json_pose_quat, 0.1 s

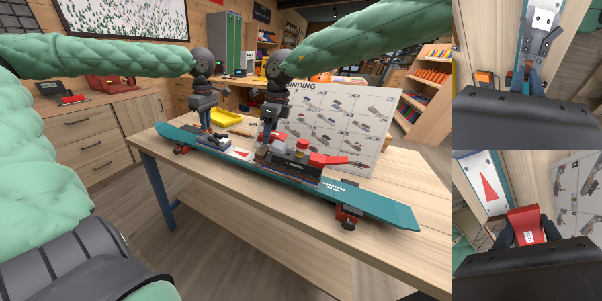R 606 176 977, 0 0 -100, 100 0 0, 55. L 544 406 983, 1 0 -100, -100 1 -1, 11. Base. Camera 134 54 1224, 70 45 -55, 54 -84 0
{"right": {"position": [0.606, 0.176, 0.977], "rotation": [0.000, 0.708, 0.706, 0.000], "gripper": 0.055}, "left": {"position": [0.544, 0.406, 0.983], "rotation": [0.002, -0.705, 0.709, -0.002], "gripper": 0.011}, "base": [0.000, 0.000, 0.000]}

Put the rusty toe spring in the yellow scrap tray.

{"right": {"position": [0.605, 0.175, 0.978], "gripper": 0.045}, "left": {"position": [0.582, 0.419, 1.001], "rotation": [0.002, -0.693, 0.721, -0.002], "gripper": 0.000}}
